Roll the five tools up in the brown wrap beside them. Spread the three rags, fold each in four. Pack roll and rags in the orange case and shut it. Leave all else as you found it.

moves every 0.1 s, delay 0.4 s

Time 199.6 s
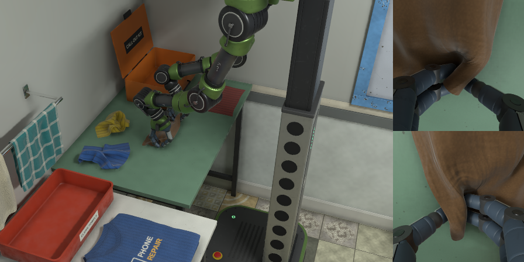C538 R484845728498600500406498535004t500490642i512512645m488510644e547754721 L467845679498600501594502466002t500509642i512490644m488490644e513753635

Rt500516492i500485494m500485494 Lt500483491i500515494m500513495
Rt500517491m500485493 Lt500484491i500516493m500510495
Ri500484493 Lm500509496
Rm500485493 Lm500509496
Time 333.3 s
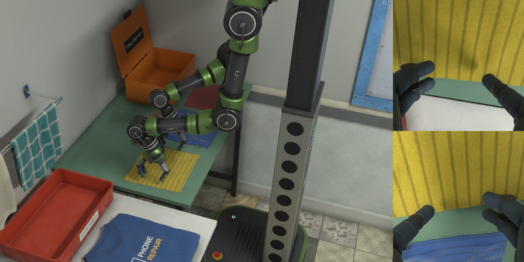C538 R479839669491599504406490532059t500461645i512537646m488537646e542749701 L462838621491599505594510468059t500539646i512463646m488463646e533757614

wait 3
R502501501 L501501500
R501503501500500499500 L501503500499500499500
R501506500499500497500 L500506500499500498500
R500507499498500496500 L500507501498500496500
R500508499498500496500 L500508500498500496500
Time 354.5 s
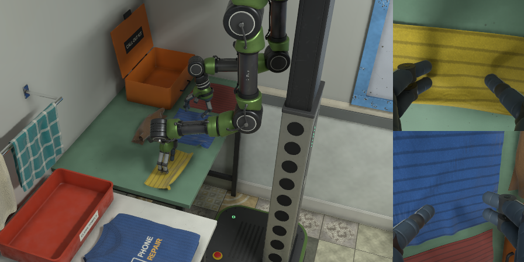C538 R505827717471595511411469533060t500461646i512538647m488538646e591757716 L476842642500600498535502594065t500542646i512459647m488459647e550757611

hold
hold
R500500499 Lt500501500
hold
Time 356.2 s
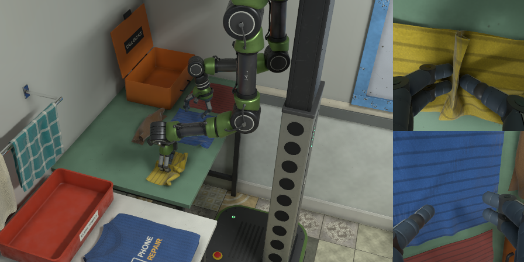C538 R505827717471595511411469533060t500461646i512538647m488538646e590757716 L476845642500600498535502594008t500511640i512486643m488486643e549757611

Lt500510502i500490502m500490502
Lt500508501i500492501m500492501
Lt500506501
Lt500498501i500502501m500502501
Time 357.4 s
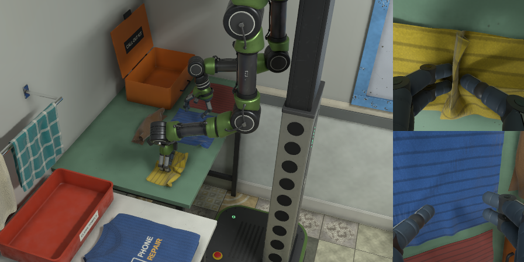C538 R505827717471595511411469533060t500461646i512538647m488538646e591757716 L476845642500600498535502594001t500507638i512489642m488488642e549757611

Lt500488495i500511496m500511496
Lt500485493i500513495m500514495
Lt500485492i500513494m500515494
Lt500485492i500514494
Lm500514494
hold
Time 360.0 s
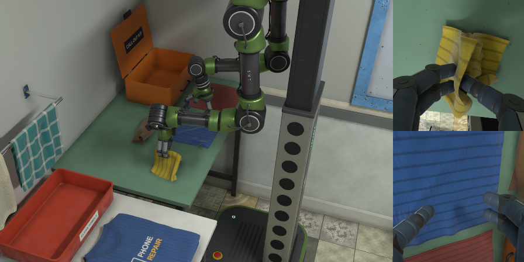C538 R505827717471595511411469533060t500461646i512538647m488538646e590757716 L475825640498600494535507593000t500507641i512490644m488491644e554757610

hold
hold
L501499500
hold
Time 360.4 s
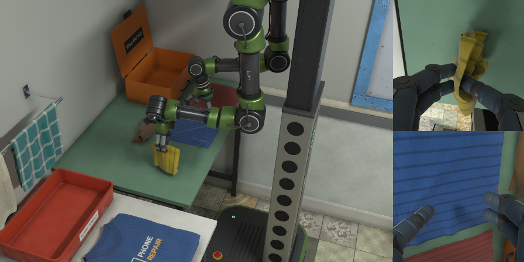C538 R505827717471595511411469533060t500461646i512538647m488538646e590757716 L473817638497599491535510593000t500507641i512490644m488491644e553757610

hold
hold
hold
hold
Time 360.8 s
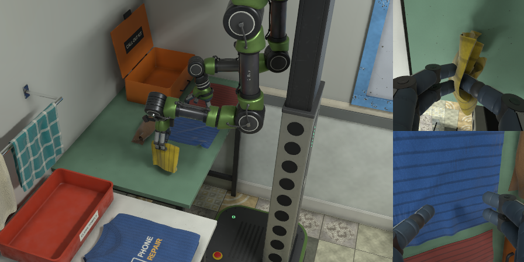C538 R505827717471595511411469533060t500461646i512538647m488538646e591757716 L473815638497599489535511593000t500507641i512490644m488491644e553757610

hold
L502500503
L504500508501500500500
L506500513502500500500
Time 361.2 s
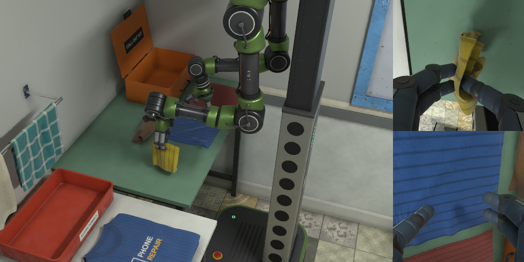C538 R505827717471595511411469533060t500461646i512538647m488538646e591757716 L473815638497599489535511593000t500507641i512490644m488491644e553757610

L508501517503500499500
L508501520503500499500
L508501521503499499500
L508501521503500499500
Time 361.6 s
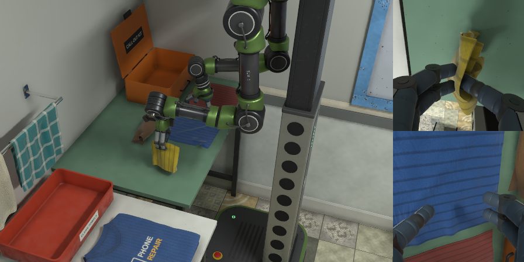C538 R505827717471595511411469533060t500461646i512538647m488538646e591757716 L473815639497599490535511593000t500507641i512490644m488491644e553757610

L509501521504500499500
L509501521504500499500
L508501520504499499500
L507502517504500499500
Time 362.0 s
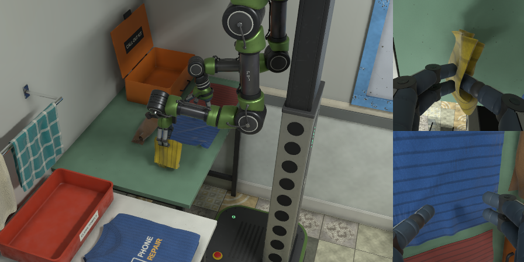C538 R505827717471595511411469533060t500461646i512538647m488538646e591757716 L475815646498600493535508593000t500507641i512490644m488491644e553757609

L506504513505500499500
L503507506506500498500
L501510499507500498500
L498511492509500497500
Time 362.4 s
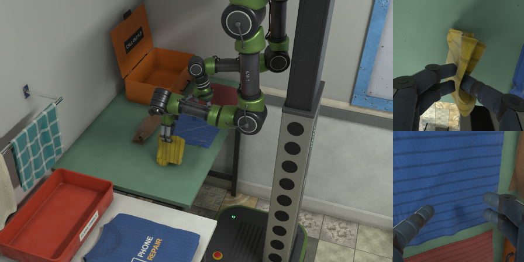C538 R505827717471595511411469533060t500461646i512538647m488538646e590757716 L478816653499600497535503594000t500507641i512490644m488491644e553757608

L497513487509500497500
L495513484509500497500
L495513482509500497500
L494512482509500497500
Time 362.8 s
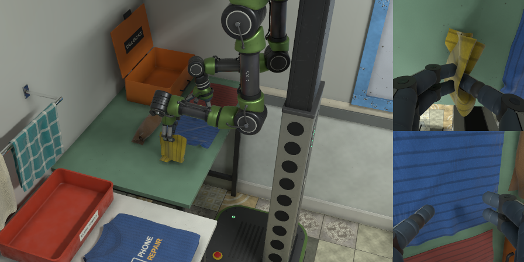C538 R505827717471595511411469533060t500461646i512538647m488538646e590757716 L479818656502600503535496594000t500507641i512490644m488491644e553757608

L495512481508500497500
L494512481507500497500
L494513482507500498500
L495514482507500498500
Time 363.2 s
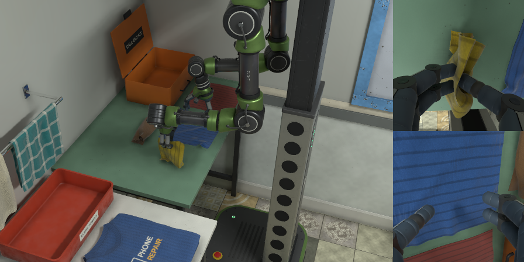C538 R505827717471595511411469533060t500461646i512538647m488538646e591757716 L477824651506598516534483592000t500507641i512490644m488491644e551757611

L495514482508500497500
L495514482508500497500
L495514482507500497500
L495514483507500498500
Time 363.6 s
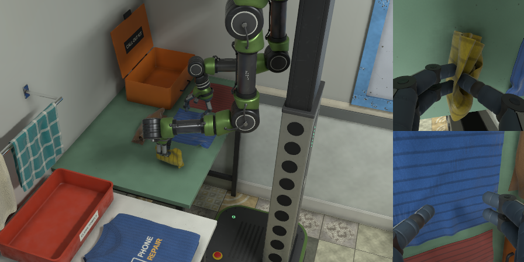C538 R505827717471595511411469533060t500461646i512538647m488538646e591757716 L475828645509597524533474591000t500507641i512490644m488491644e548758612

L494514483506500498500
L495514483506500498500
L495513482505500498500
L495512482504500499500
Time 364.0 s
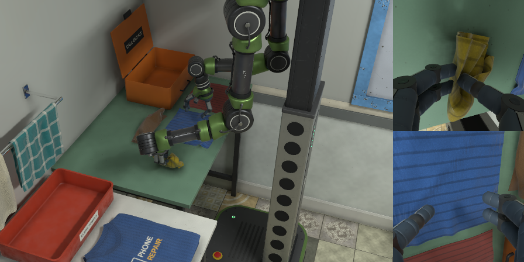C538 R505827717471595511411469533060t500461646i512538647m488538646e591757716 L473833639513593534532464587000t500507641i512490644m488491644e541758613

L494510482503500499500
L495508484
L496505488
L499503493
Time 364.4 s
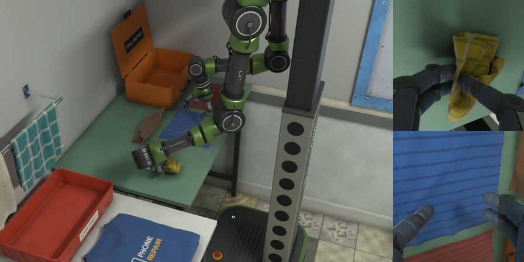C538 R505827717471595511411469533060t500461646i512538647m488538646e591757716 L471838633515590541531456584000t500507641i512490644m488491644e533757611

hold
hold
hold
L500498499498500501500t500485492
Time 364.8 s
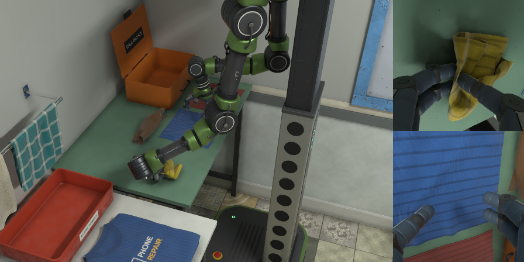C538 R505827717471595511411469533060t500461646i512538647m488538646e591757716 L469841628516588544530453583000t500507641i512490644m488491644e526756608

L499496498496500501500t500492496i500507497m500507497
Lt500507502i500494501m500493501
Lt500518504i500485502m500484502
Lt500520505i500484503m500483503
Lt500513503i500489502
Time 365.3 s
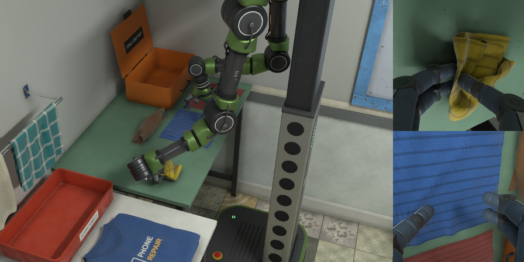C538 R505827717471595511411469533060t500461646i512538647m488538646e591757716 L469841627516589543531454583000t500507641i512490644m488491644e526756608

Lm500495501
Lt500501500m500499500
L501499499t500501500i500499500m500499500
L500498497499500501500
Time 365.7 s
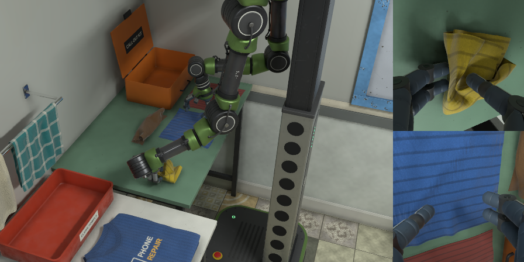C538 R505827717471595511411469533060t500461646i512538647m488538646e591757716 L468841626516590540531457585025t500522645i512479646m488479646e527757609

L499497495497500502500t500502500i500498500m500498500
L498495492494500503500t500502500i500498500
L497492489491500504500
L497488488491500504500t500502500i500498500m500498500
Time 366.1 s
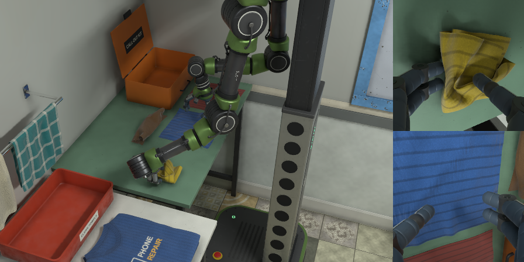C538 R505827717471595511411469533060t500461646i512538647m488538646e591757716 L468841626515590540531457585036t500527646i512474647m488474647e527757609

L498485490491499505500
L499483492491499506500i500498500
L500482494491499506500t500502500m500498500
L499481494492499506500
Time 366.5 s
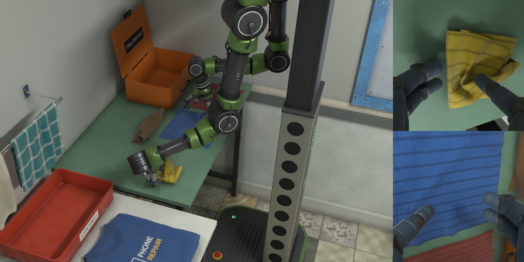C538 R505827717471595511411469533060t500461646i512538647m488538646e591757716 L467839623512593533532464588039t500529646i512473647m488473647e530757609

L499481494492499506500i500499500
L499483495493500505500
L500486497495500504500
L500491498497500503500
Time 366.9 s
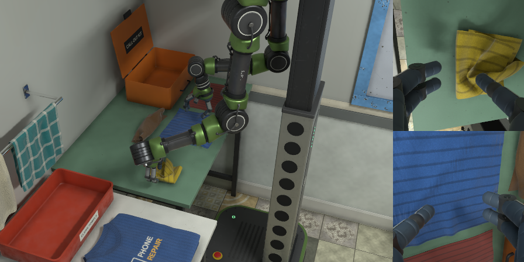C538 R505827717471595511411469533060t500461646i512538647m488538646e591757716 L466833620505597523533476591043t500531646i512471647m488471647e536758611

L501496499
hold
hold
L500502504498500500500t500504500i500495500m500496500
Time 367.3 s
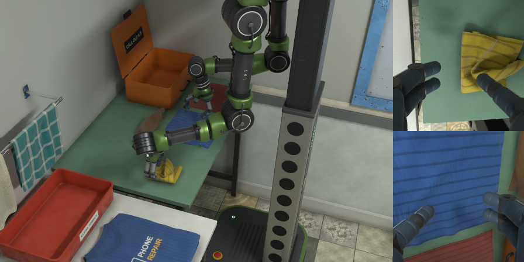C538 R505827717471595511411469533060t500461646i512538647m488538646e590757716 L465827618499599515534486593044t500531646i512470647m488470647e542758613

L499504509496500500500i500496500
L497508516493500500500t500511500i500489500m500489500
L496510521491500501500t500503500i500497500m500497500
L496511524489500501500t500509500i500491500m500491500
L496512524489500501500t500503500i500496500m500496500
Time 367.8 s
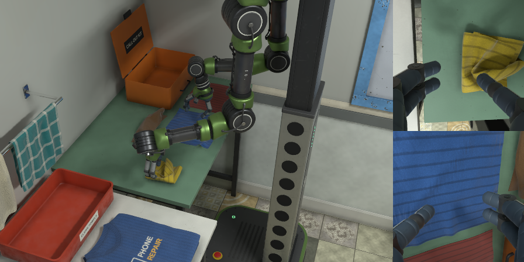C538 R505827717471595511411469533060t500461646i512538647m488538646e590757716 L465827618498599514534487593046t500532646i512469647m488469647e543758613

L496512521490500501500t500511500i500489500m500488500
L496511518492500501500t500517500i500483500m500483500
L497510514495500500500i500485499
L499510509497500500500i500491499m500491499
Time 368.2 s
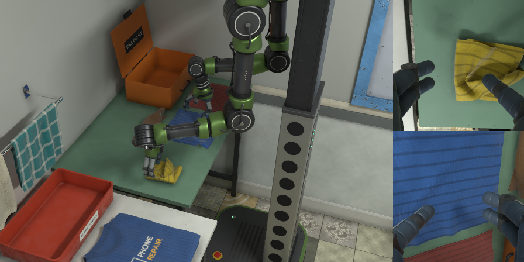C538 R505827717471595511411469533060t500461646i512538647m488538646e590757716 L463831625498600502534499594064t500542646i512460647m488460647e543758613

L500509505
L502509502499500500500
L502509501
L502509501
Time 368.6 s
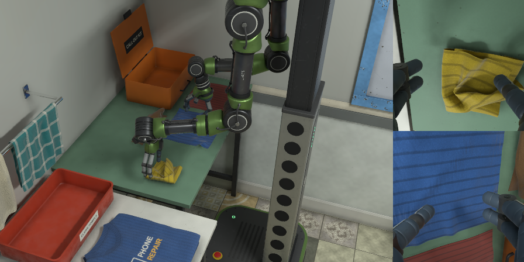C538 R505827717471595511411469533060t500461646i512538647m488538646e591757716 L462835631497600493534508594094t500556646i512445647m488445647e541758613

L501507501
L501505500
L503503500
L506501499
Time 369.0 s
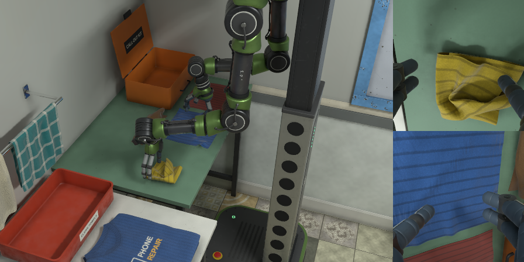C538 R505827717471595511411469533060t500461646i512538647m488538646e591757716 L462839632498600491534509594100t500559646i512443647m488442647e540758613

L509500499
L512499499
L513499499
L514499499
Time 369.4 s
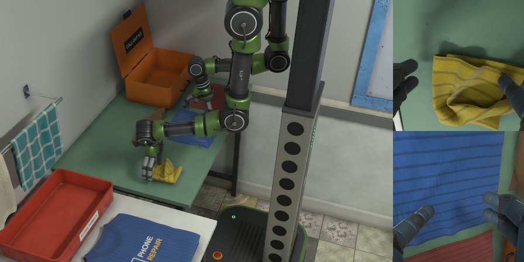C538 R505827717471595511411469533060t500461646i512538647m488538646e591757716 L462841632497600491534509593100t500559646i512443647m488442646e540758613

L514499498
L514499498
L513498498
L513499498
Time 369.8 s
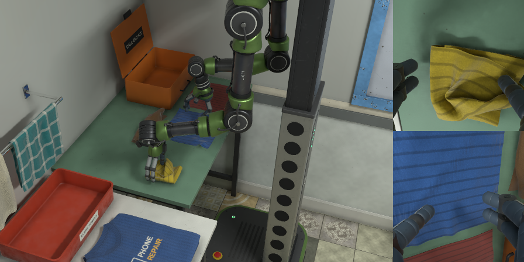C538 R505827717471595511411469533060t500461646i512538647m488538646e591757716 L466841632497600491534509594100t500559646i512443647m488442646e543758612

L514499498
L513499498
L514499497
L513499497
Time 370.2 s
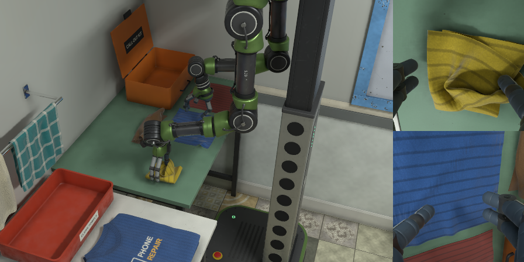C538 R505827717471595511411469533060t500461646i512538647m488538646e591757716 L470841632497600491534509593100t500559646i512443647m488442646e547758612

L513499496
L514499496
L513499496
L513500496
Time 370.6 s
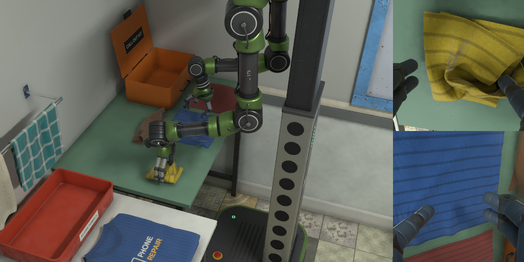C538 R505827717471595511411469533060t500461646i512538647m488538646e590757716 L475840631497600491534509594100t500559646i512443647m488442646e553757612

L513500496
L512500496
L511500496
L509501497
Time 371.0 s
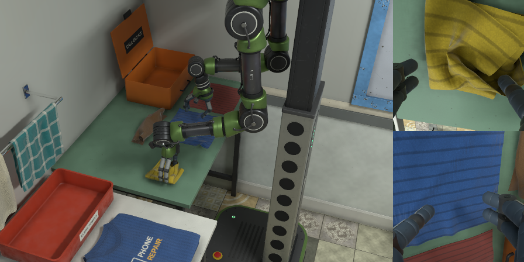C538 R505827717471595511411469533060t500461646i512538647m488538646e590757716 L479840629497600491534509594100t500559646i512443647m488442646e556757611

hold
hold
hold
R499500497498503500500t500501500i500499500m500499500
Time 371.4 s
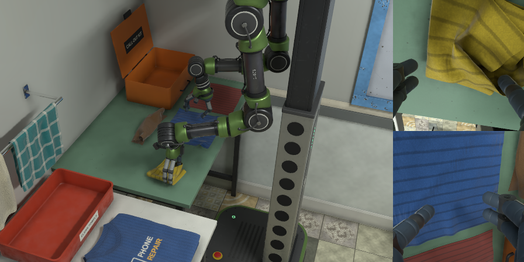C538 R505827717471595511411469533060t500461646i512538647m488538646e590757716 L483841628497600491534509594100t500559646i512443647m488442646e560756611

R497500493496507499500m500500501 L501499500
R494501487494512498500t500505499i500496500m500496500
R492501482492516497500t500503500i500497500m500497500
R490501480491519497500t500506499i500496499m500495499
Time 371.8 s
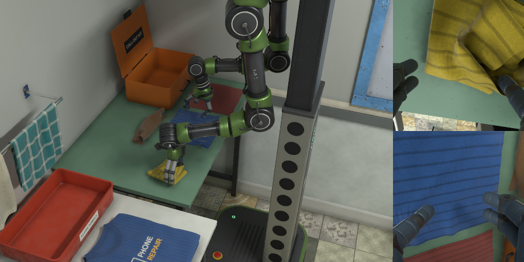C538 R505827717471595511411469533060t500461646i512538647m488538646e591757716 L484841628497600491534509594100t500559646i512443647m488442646e561756611

R490501479490520497500t500512498i500491499m500491499
R490501479490520497500t500502500i500498500m500498500
R491501479490520497500t500506499i500494499m500494499
R491501480490520497500t500496501i500501500m500501500
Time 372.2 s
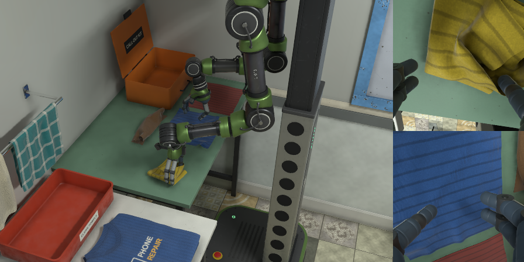C538 R502828712475597508416475548053t500465645i512535647m488535647e588757716 L484841628497600491534509594100t500559646i512443647m488442646e561756611

R490501480490520497500t500499501
R490502480490520497500i500500501m500500501
R490502480490520497500t500501501i500498501m500498501
R490501480490520497500t500505499i500496500m500496500
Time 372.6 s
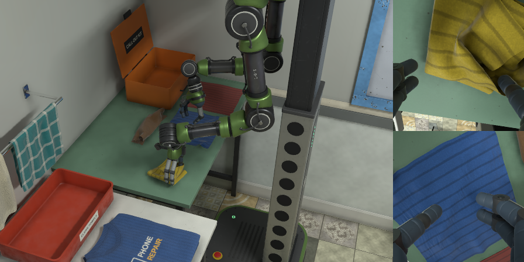C538 R498828704480598502430485570040t500472644i512529646m488529646e583758716 L484841628497600491534509594100t500559646i512443647m488442646e561756611

R491501480491520497500t500503500i500497500m500497500
R491501479491520497500t500505499i500496499m500496499
R491502479490519498500t500510497i500492498m500492498
R491501479490519498500t500502500i500498500m500498500
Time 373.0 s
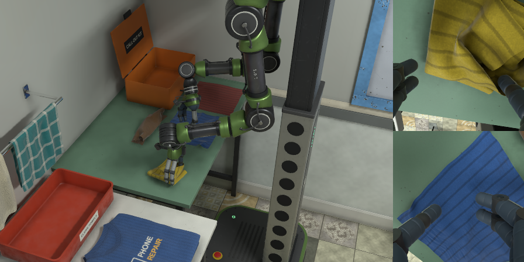C538 R495829697484598495450496586041t500470646i512529647m488529647e580758716 L484841628497600491534509594100t500559646i512443647m488442646e561756611

R491502480490520497500t500506498i500495499m500495499
R491501480490520497500t500499501i500501501m500501501
R491502480490520497500t500505499i500496499m500496499
R491502479491519498500t500499501i500500501m500500501
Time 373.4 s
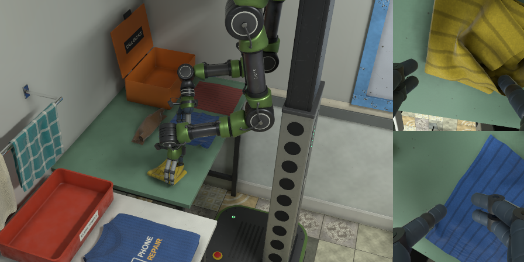C538 R490830689485598486475510596026t500479644i512522645m488522645e579758716 L484841628497600491534509594100t500559646i512443647m488442646e561756611

R492502479491518498500t500506499i500495499m500495499
R492502478492517498500t500498501i500501501m500501501
R492502477492515498500t500505499i500496499m500496499
R492502476493512499500t500497502i500500501m500500501
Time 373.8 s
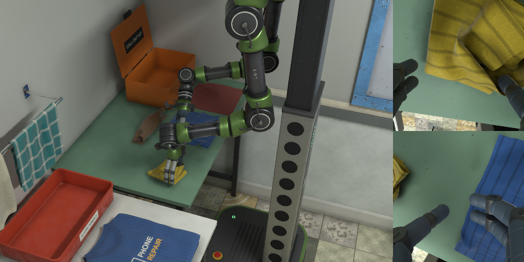C538 R487831682485597479497521598023t500481644i512521645m488521645e578758716 L484841628497600491534509594100t500559646i512443647m488442646e561756611

R493503476494509499500t500502500i500498500m500498500
R493503475494508499500t500497501i500500501m500500501
R493504474494507499500t500503500i500498500m500498500
R493504474495507499500t500499501i500499501m500499501
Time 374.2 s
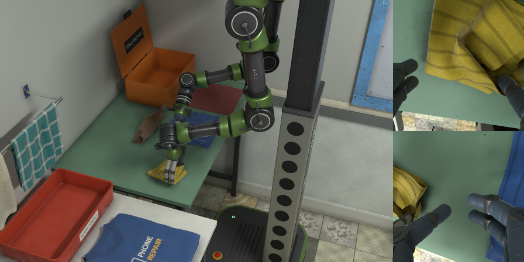C538 R484831674483595473517530594018t500483644i512519646m488519646e578758716 L484841628497600491534509594100t500559646i512443647m488442646e561756611

R494504474495507499500t500503499i500498499m500498499
R493503474495507500500t500499500i500499500m500499500
R494503475495507500500
R494503475495508499500t500502500i500498500m500498500
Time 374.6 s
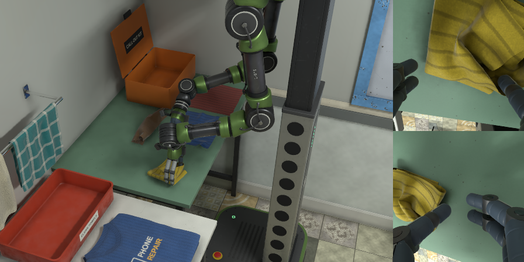C538 R481833665481593468527536590018t500483645i512518646m488518646e576758715 L484841628497600491534509594100t500559646i512443647m488442646e561756611

R493503475494508499500t500501501i500499501
R494504476495507499500t500504499i500496499m500496499
R495505478495506500500t500499500i500500501m500501500
R496505482496505500500i500501500m500501501
